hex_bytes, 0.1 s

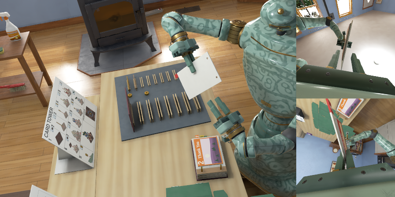R 50 835 1045, 30 63 -71, 72 34 61, 6. L 111 916 929, -45 -46 77, -71 -34 -61, 36. Base. Camera 1257, -11 67 73, 99 16 0

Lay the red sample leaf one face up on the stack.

800800800800800800FFA80F80085882280A7FAAC9800800800
